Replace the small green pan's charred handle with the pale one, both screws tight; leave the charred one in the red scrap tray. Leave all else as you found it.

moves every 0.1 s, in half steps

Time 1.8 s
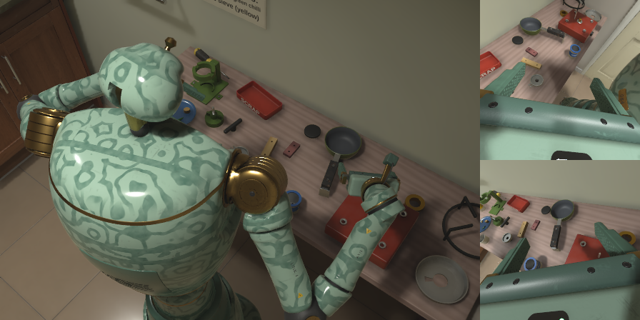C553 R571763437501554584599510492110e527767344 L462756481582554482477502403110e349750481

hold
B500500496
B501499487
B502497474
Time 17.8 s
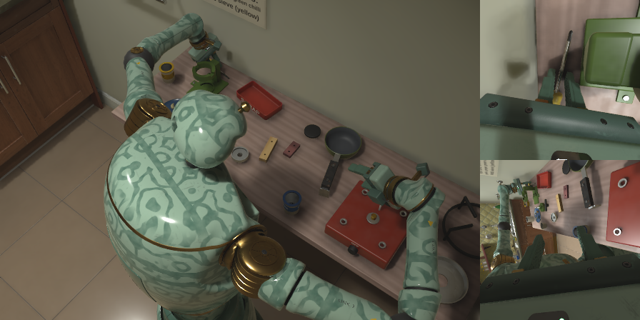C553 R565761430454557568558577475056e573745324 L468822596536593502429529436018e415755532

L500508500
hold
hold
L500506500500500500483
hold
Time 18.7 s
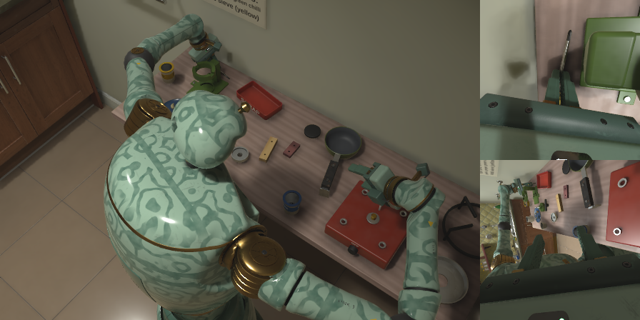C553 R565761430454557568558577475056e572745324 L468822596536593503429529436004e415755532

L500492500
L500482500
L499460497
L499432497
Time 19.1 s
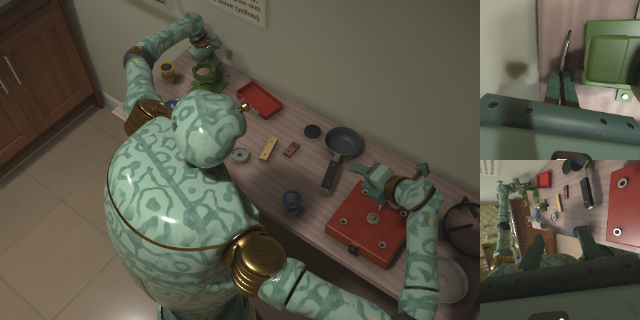C553 R565761431454557568558577475056e573745324 L468818596536593503429529436004e414754532

L499410497
L499396497
L500394489501502498500
L504396478503510499500
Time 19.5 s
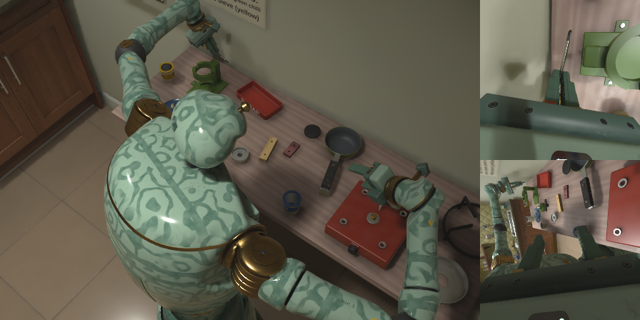C553 R565761431454557568558577475056e573745324 L468798595536593503429530436004e409746532

L513416460504520500500
L521448441509530499500
L525474430511534498500
L524482428511536498500
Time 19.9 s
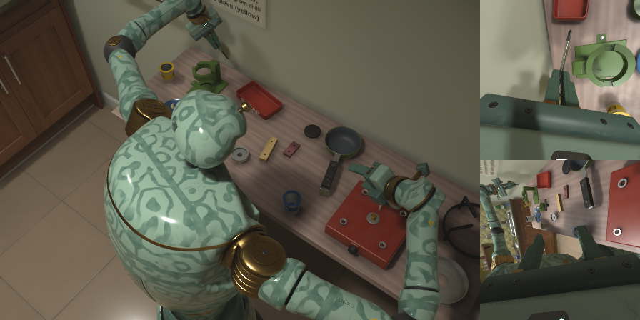C553 R565761431454557568558577475056e573745325 L471786584537593503419534453004e402741530

L526486428511538498500
L527488429511538498500
L530490432511538498500
L532492435513536499500
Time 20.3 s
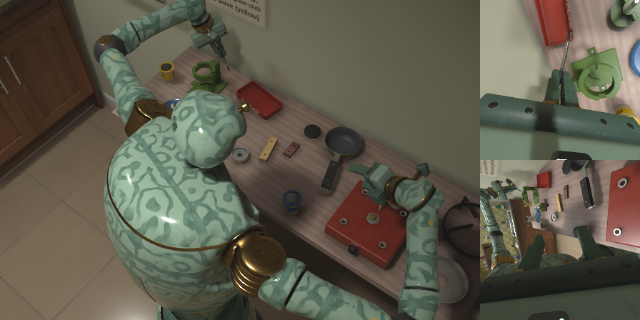C553 R565761430454557568558577475056e573745325 L477783570538593501410537479004e397738527

L533494438513536499500
L534494440513536499500
L536494441511536498500
L535496443511536498500
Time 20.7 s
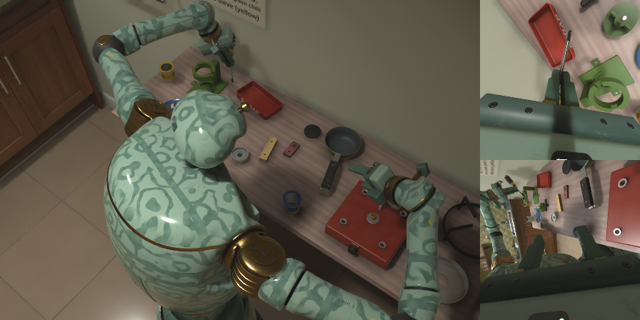C553 R565761430454557568558577475056e573745325 L484782557539592501408539507004e397738527

L535496443513536499500
L536496445513536499500
L538496446513536499500
L538498446514536497500
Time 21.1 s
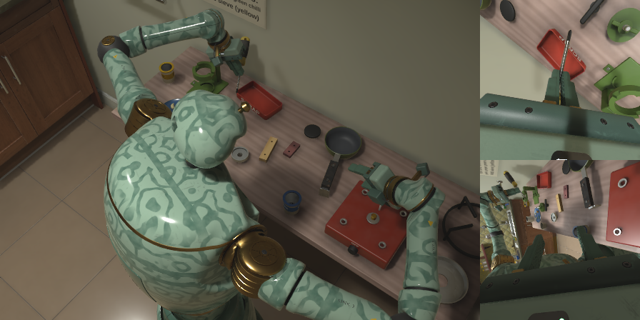C553 R565761430454557568558577475056e573745324 L492782545539592500414537535004e400740529

L537498448514536497500e522508511
L537500448513536499500
L537498448513536499500
L537500448513536499500
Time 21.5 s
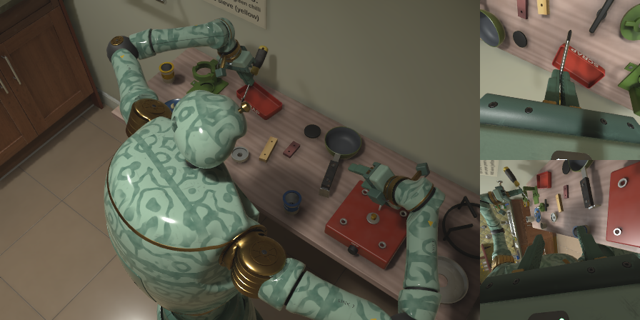C553 R565761430454557568558577475056e573745325 L500782534540592499427533559004e406743531

L537498450514534497500
L537500450514536497500
L536498452514536497500
L535498454513534499500
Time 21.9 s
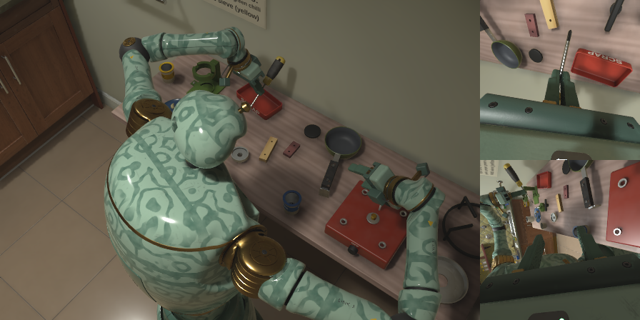C553 R565761430454557568558577475056e573745325 L507782524541591498445527579004e414747534

L535498454515534499500
L535498454516536498500
L533498453514536497500
L533498455514534497500
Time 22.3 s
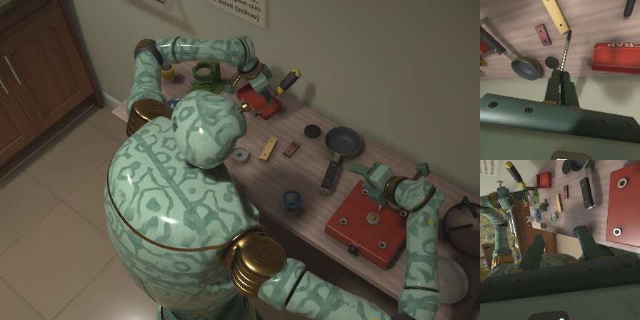C553 R565761430454557568558577475056e573745325 L515782515542591497468517593004e424750535

L533496455514534497500
L532496457516536498500
L531496458516536498500
L531498458516534498500
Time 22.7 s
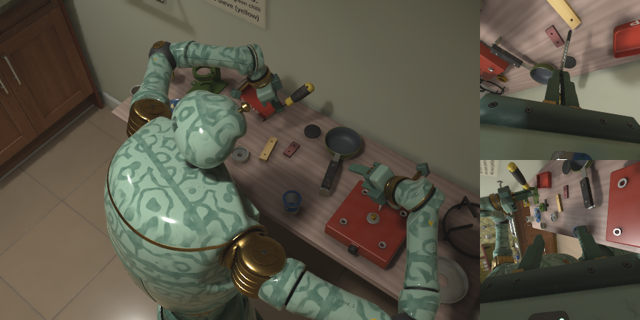C553 R565761430454557568558577475056e573745325 L522781506542591497493507600004e435752535

L529496460514534497500
L529496460514534497500
R497498507501498498500 L528496461516536498500
R491496522504494495500 L528496461516534498500
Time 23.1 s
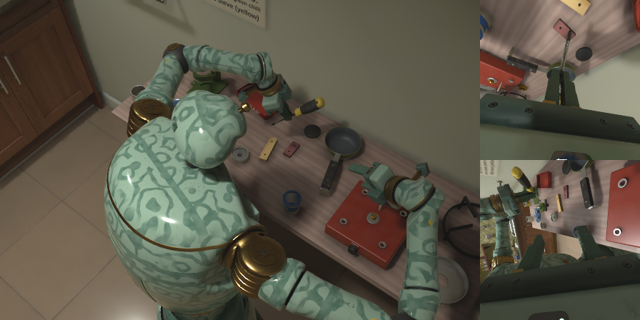C553 R565761431454557568559577475056e573745325 L528781497543590496518495598004e445754534

R485494545506490490500 L528494461514534497500
R478490567510488485500 L527496463514534497500
R473488580512486481500 L525496463514536497500
R472488584514484480500 L525496463516536498500
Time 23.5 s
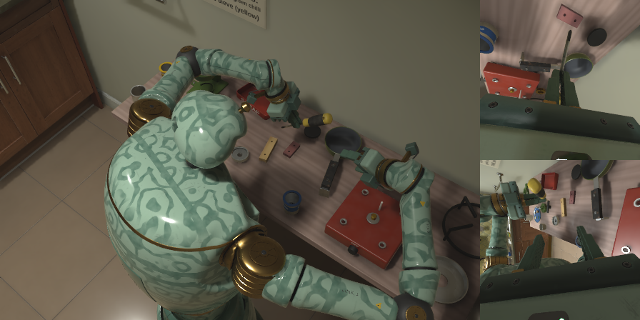C553 R561759444454558567568572485056e577746337 L534780489543590495543484589004e455755532

R476490572513486484500 L527494463516534498500
R482494553509490488500 L527494463514534497500
R488494530505496491500 L524496466512530496500
R493496512 L516496474510522497500
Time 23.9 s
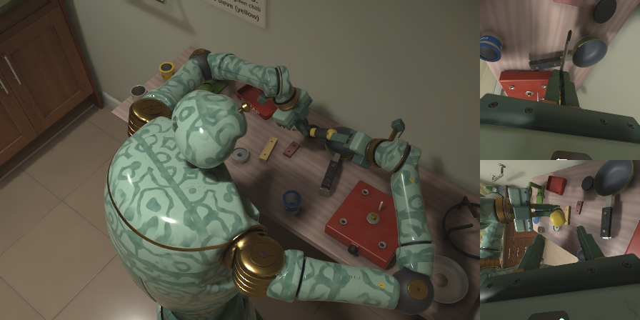C553 R557758456454557568575566496056e580746349 L540780482543590494562475574004e464755529

L508496484505512498500
L503498493503506499500e507508494
hold
hold
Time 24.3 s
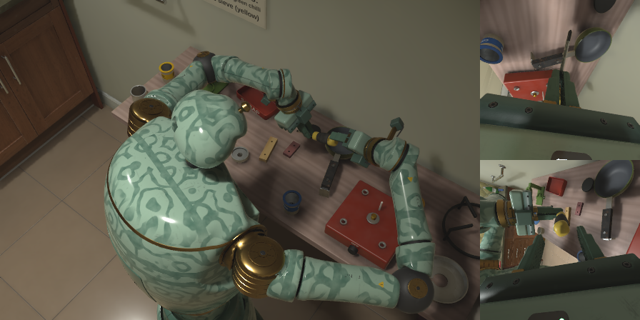C553 R557758456454557568575565496056e580746349 L541780480544590494566472569004e466756527

hold
R493510508500498500495
R484522519
R476534534
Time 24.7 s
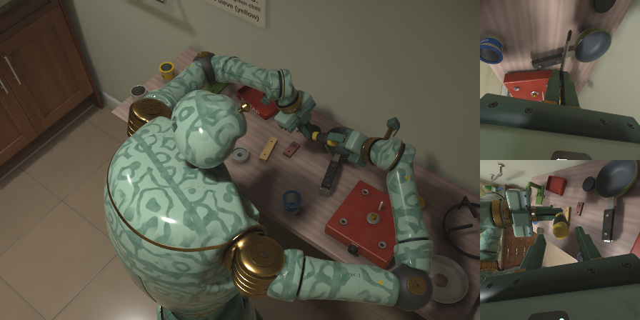C553 R555761459453557567576565496051e580747351 L541780480544590495566472569004e466756527

R470538540498500499500
R472536539
R478528530
R482520523
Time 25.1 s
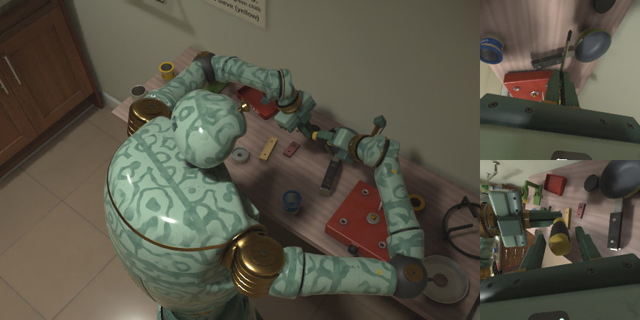C553 R550768466454558567576565496051e580751358 L541780480544590494566472569004e466756527

R485516518
R489508511
R497502503
hold
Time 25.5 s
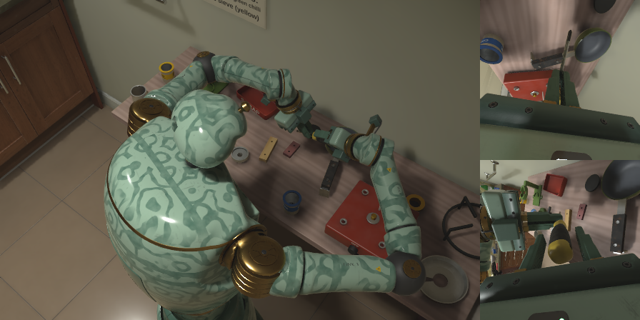C553 R548770468454558567576565496051e580752360 L541780480544590494566472569004e466756527

R499500497500500500460
R498500499500500500460
R498498499500500500471
hold
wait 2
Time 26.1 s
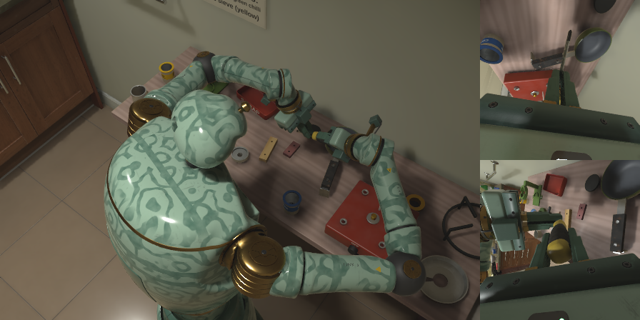C553 R548770468454558567576565496028e580752360 L541780480544590494566472569004e466756527

hold
L500498500500500500540
hold
hold
L498500499
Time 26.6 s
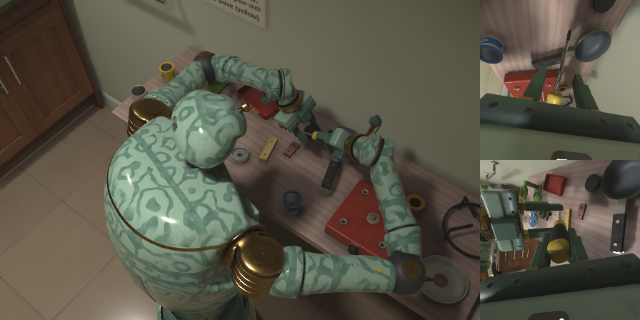C553 R548770468454558567576565496028e580752360 L541779480544590494567472569044e466756527

R500498500 L496496499
R502498501496506500500 L489480500
R505498504491512501500 L480462501
R506498507485518501500 L472448500506502502500
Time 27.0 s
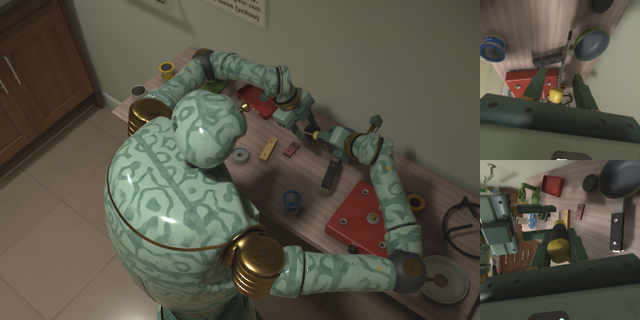C553 R549770468456560567575565490028e580751361 L539776480544590494567472569044e465753528

R508496507478524500500 L469448497511508504500
R510496506475528499500 L480484490518514509500
R510496506475528499500 L496524483524520511500
R510496506474528501500 L506544479527522513500
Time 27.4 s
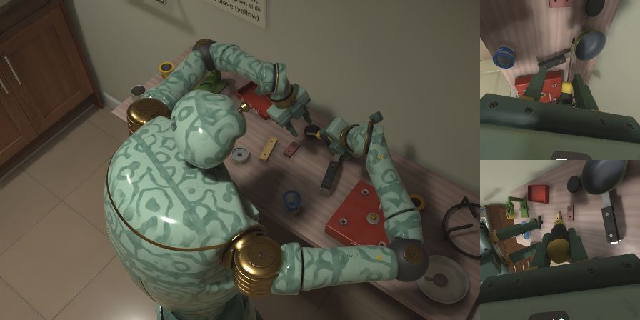C553 R551769470469572562571561466028e580743366 L535772478539592502574468559044e468746528

R511496504474530501500 L506546479527522513500
R509496505475530499500 L506544479527522513500
R509496505477528500500 L507540481527524513500e544508470
R509496505476526501500 L509538482527522513500e545508468
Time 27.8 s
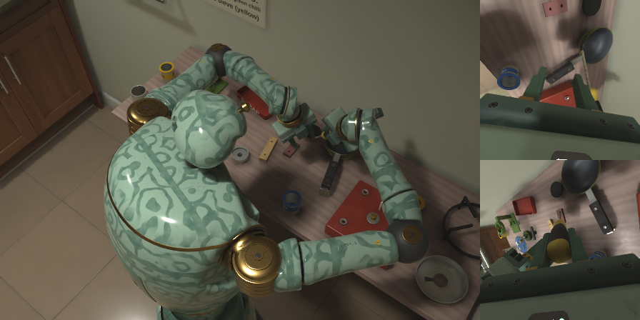C553 R553769471481583553561552441028e580735372 L537782474531594515585466539044e478746523

R509494504476528501500 L512538481529522513500
R507496503475528499500 L514536482530522512500
R507494503475528499500 L514532482528524511500
R507494505474528501500 L514532482527524513500
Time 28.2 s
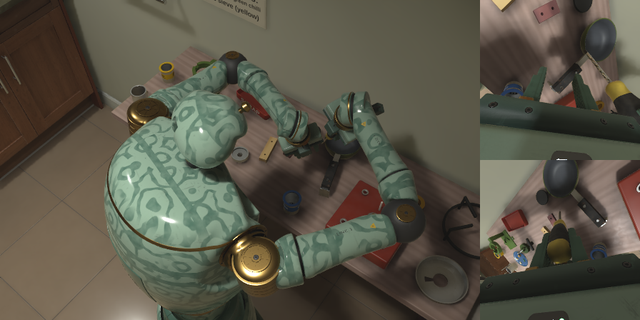C553 R555769472490591539547539421028e577727380 L540790470526592530593468517044e487747515

R507496505474528501500 L517530483527522513500
R507496503475528499500 L520528482528522511500
R506496500477528500500 L520524482528522511500
R506496502477528500500 L522524481527522513500
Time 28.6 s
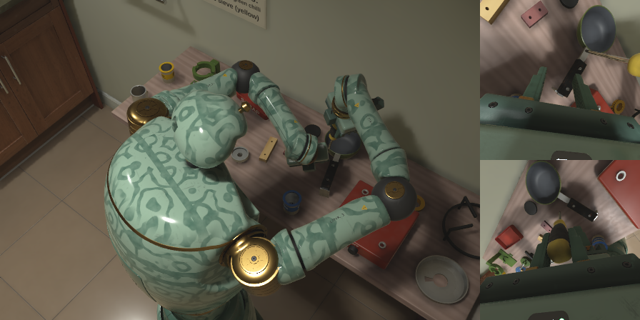C553 R557768473497597523529523407028e573721389 L544796467524587544597476496044e496747506

R506496502475528499500 L523522479527522513500
R506496502475526499500 L525522480527522513500e533498448
R506500502477526500500 L528518479528524511500e532496446
R504508501483520500500 L528516477528524511500e529496442
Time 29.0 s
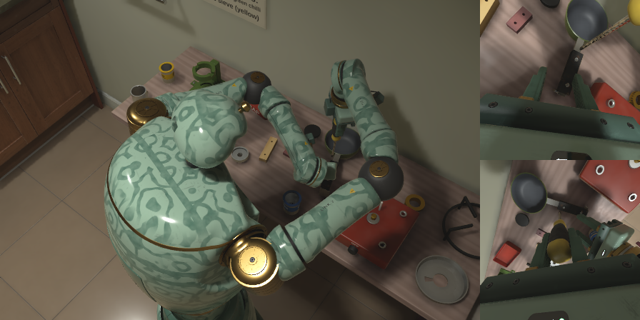C553 R558768474500600505510505401028e566716399 L550801463524579557596488476044e503747494

R502516501491512501500 L528516477526522510500e525496445
R500512500496504499500 L522512481520516510500e520498454
L516508487513512505500
R497498501500500500500 L507502494506506502500
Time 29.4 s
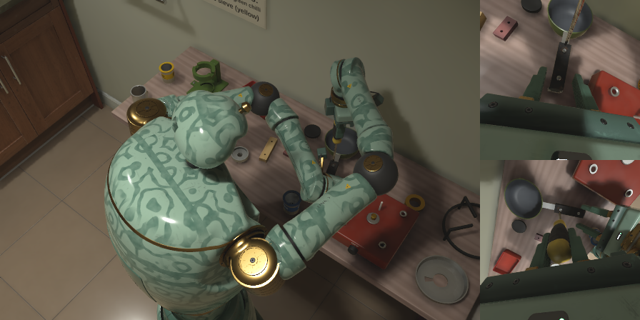C553 R559770474500600500505500400028e565717401 L555804459526571565593499463044e507747485

L499502497502502501500
R498498499
hold
hold
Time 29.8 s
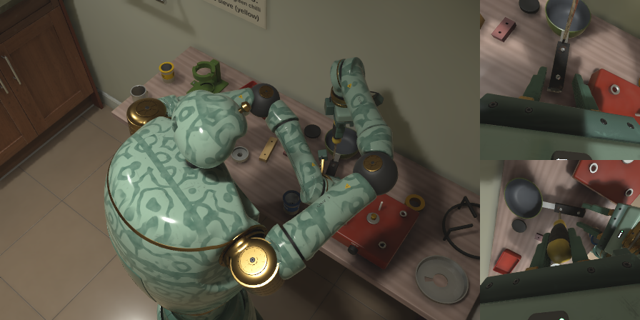C553 R559770474500600500505500400028e565717401 L555804459527571566593500462044e507747484

hold
R498498499
hold
R498498499
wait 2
R498498499 L500508500505500498500
L500518500510500495500
L499526497516500493500
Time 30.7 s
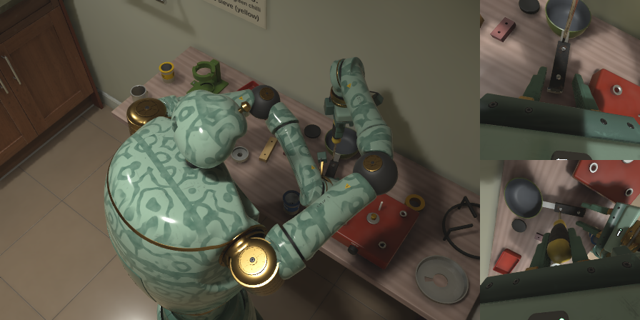C553 R558770474500600500505500400028e565717401 L555806459527568568593500463044e508748483

L499528497516502493500
L498528499510502495500
L498522499
L498512499
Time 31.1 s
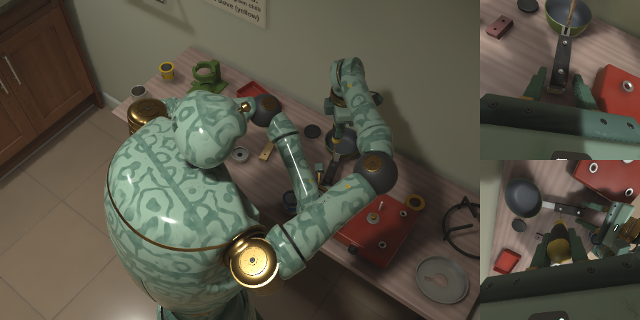C553 R558770474500600500505500400028e565717401 L555812459530561573592500462044e508752479

hold
hold
L498500499500500500460
L498500499500500500460
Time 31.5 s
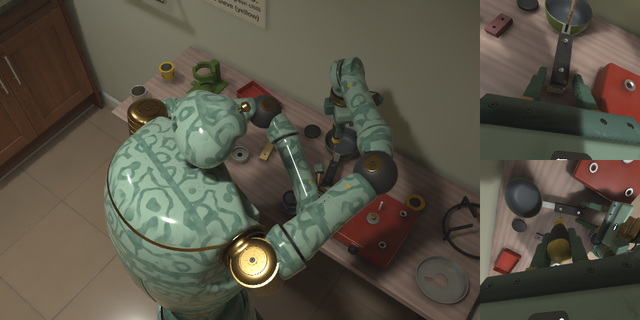C553 R558770474500600500505500400028e565717401 L555813459530562573592500462033e508753479

L498498499500500500467
hold
hold
L500500500
hold
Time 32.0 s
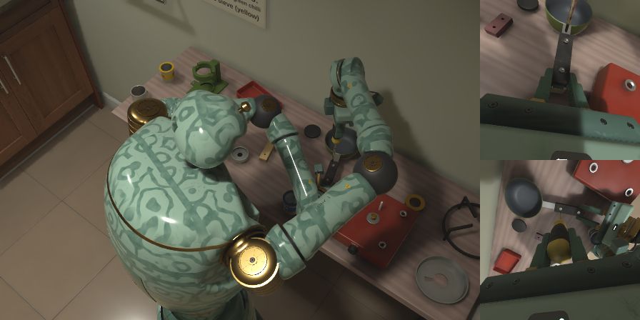C553 R558770474500600500505500400028e565717401 L555813459530562573592500462025e508753479

hold
hold
R503508497
R507516494
R504518495
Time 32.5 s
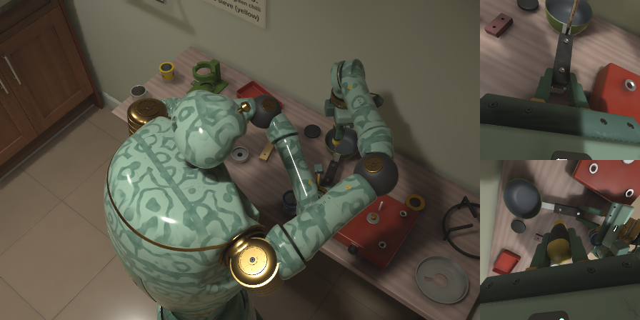C553 R559772473500600500505500400028e565718401 L555813459530562573592500462025e508753479

R503512497
R501510498
R500508500
hold
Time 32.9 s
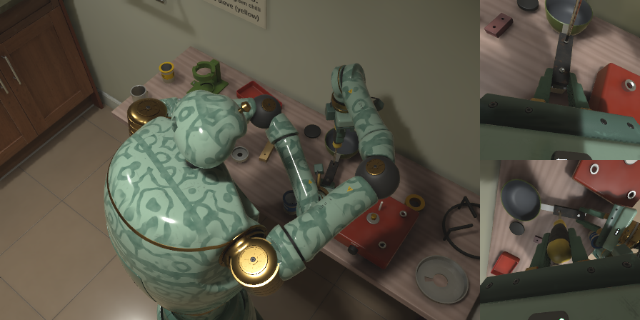C553 R559774473500600500505500400028e566719400 L555813459530562573592500462025e508753479

R500502500
hold
hold
R500502500500456500500
R501502498500412500500
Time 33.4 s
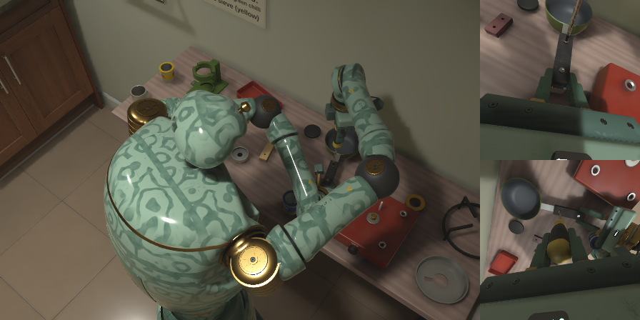C553 R559774473500600500516500401028e566719401 L555813459530562573592500462025e508753479

R499502497499390497500
R499502497499388497500
R501502498498388499500
R503502499498390499500
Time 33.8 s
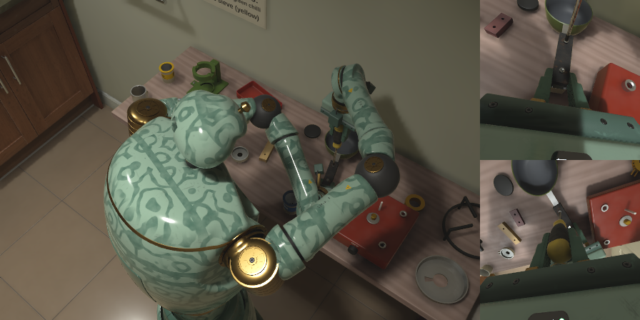C553 R559775473500600500581500442028e566717400 L555813459530562573592500462025e508753479

R501500498498390499500
R500500500499390497500
R500500500499388497500
R502500501499390497500
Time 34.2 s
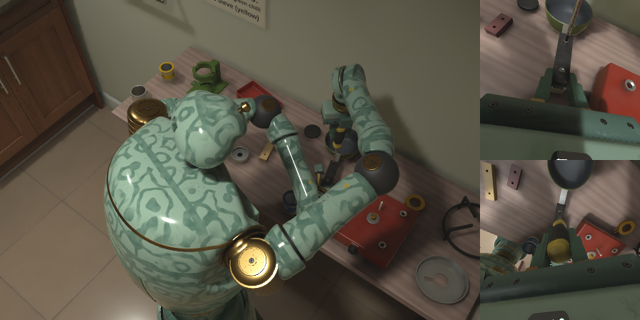C553 R560775473500600500598500518028e565715400 L555813459530562573592500462025e508753479

R503500499498390499500
R502500501498392499500
R500500500499390497500
R500500500499390497500
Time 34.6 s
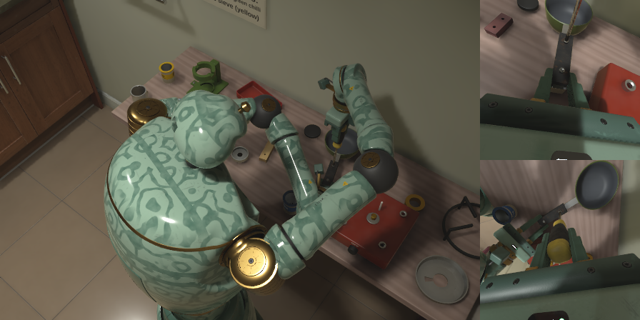C553 R560775473500600500556500583028e564714400 L555813459530562573592500462025e508753479

R502500501499390497500
R502500501498390499500
R500500500499390497500
R499500502499390497500
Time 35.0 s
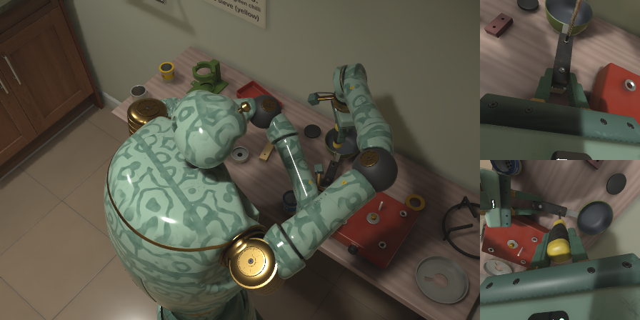C553 R560775473499600500479500598028e564713401 L555813459530562573592500462025e508753479

R499500502499392497500
R500500500499398497500
R500500500501434498500
R500500500500474500500
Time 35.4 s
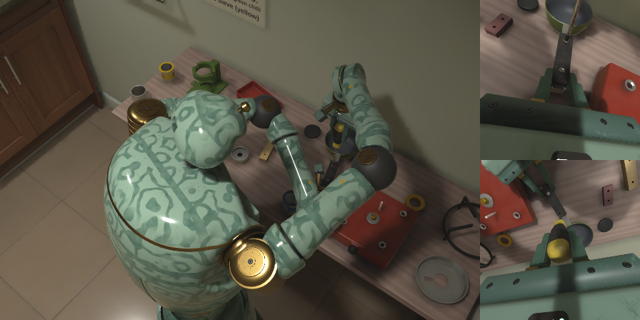C553 R560775473500600500423500564028e563712401 L555813459530562573592500462025e508753479

hold
hold
R498494499501500498500
R499490497501508498500
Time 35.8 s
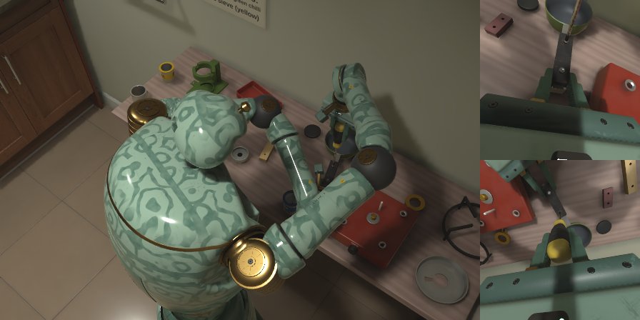C553 R560774473500600500422500562028e563712401 L555813459530562573592500462025e508753479

R501490498501546498500
R500496500502588501500
R498498499502610501500
R499498497501614503500
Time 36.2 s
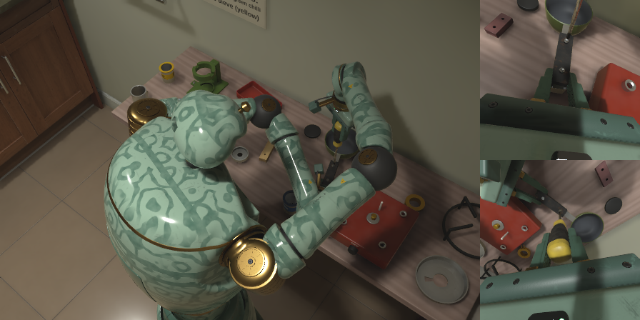C553 R560773473500600500463500593028e563711401 L555813459530562573592500462025e508753479

R499498497502616501500
R500500500500614500500
R500500500500614500500
R498498499502614501500
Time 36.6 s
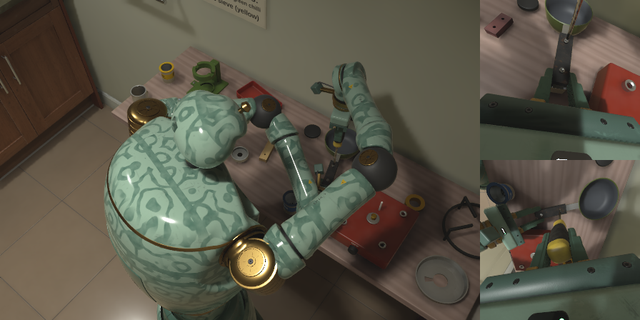C553 R560774473500600500545500590028e563712401 L555813459530562573592500462025e508753479

R499498497502614501500
R498498499502614501500e506512502
R498498499500616500500
R498500499500614500500
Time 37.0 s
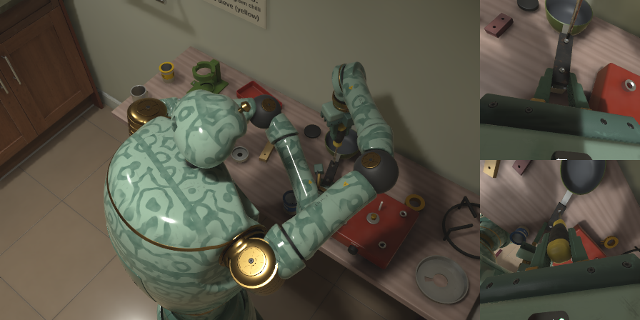C553 R560773473500600500596500528028e564714400 L555813459530562573592500462025e508753479

R498498499502614501500
R498498499502616501500
R498498499502616501500
R497500501500614500500
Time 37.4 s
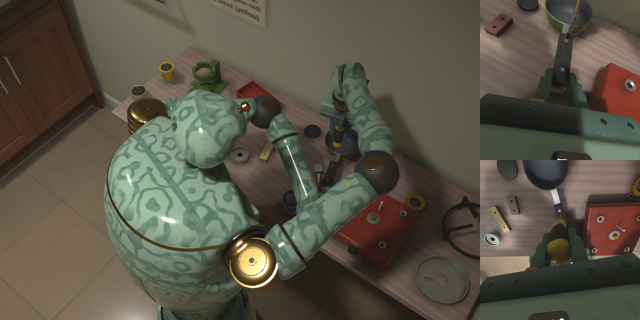C553 R559773473500600500585500447028e565715400 L555813459530562573592500462025e508753479

R498500499500614500500
R498498499500616500500
R500498500502616501500
R499498502502614501500
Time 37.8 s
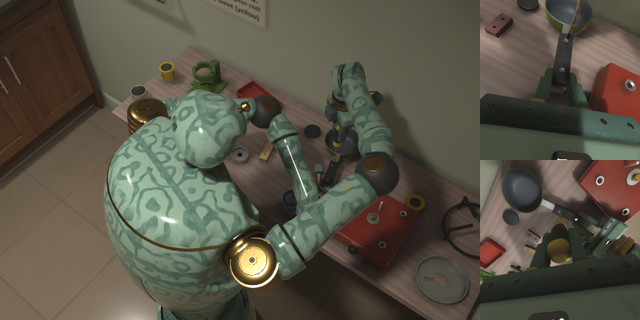C553 R559773473500600500518500402028e565717400 L555813459530562573592500462025e508753479

R499500502501614503500
R499500502499610502500
R498502499500584500500
R498506499500556500500
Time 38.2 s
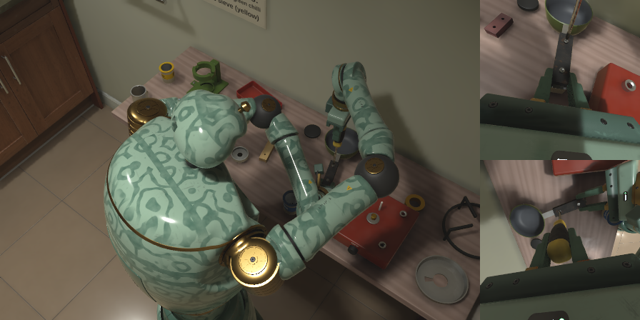C553 R559774473500600500446500416028e566719401 L555813459530562573593500462025e508753479

R500508500500528500500
R500508500500502500500
R498504499500456500500
R499504497500416500500
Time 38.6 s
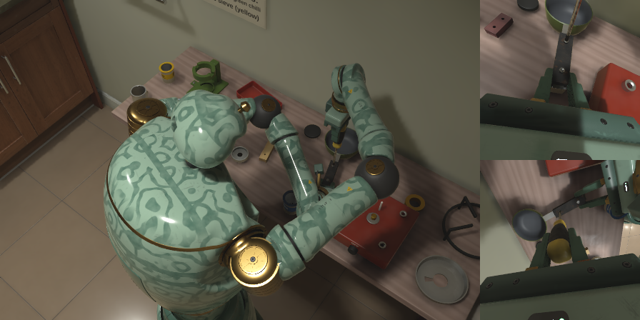C553 R559775473500600500446500416028e566719401 L555813459530562573593500462025e508753479

R499504497498394499500
R499504497498390499500
R498504499498388499500
R501504498498388499500
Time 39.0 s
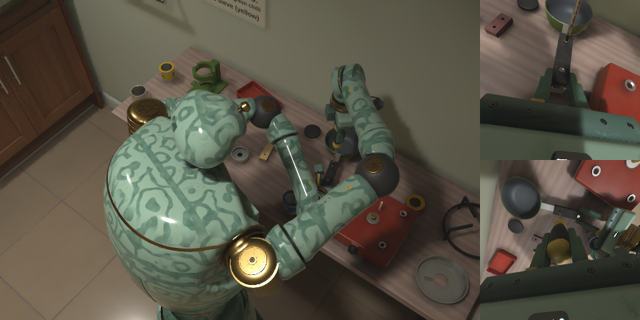C553 R559775473500600500519500402028e566717400 L555813459530562573593500462025e508753479

R501504498498390499500
R501504498498390499500
R499504497498390499500
R501504498498388499500
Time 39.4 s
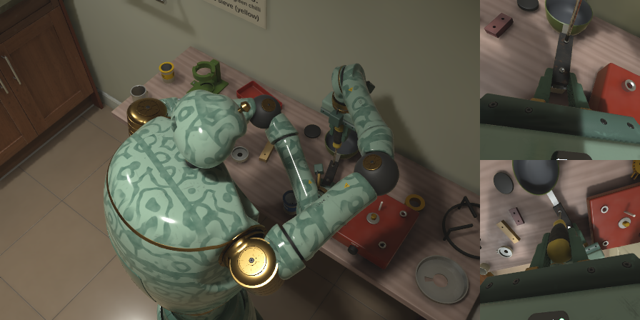C553 R559775473500600500583500444028e565715400 L555813459530562573593500462025e508753479

R501504498498388499500
R501504498498388499500
R501504498498388499500
R500504500498390499500
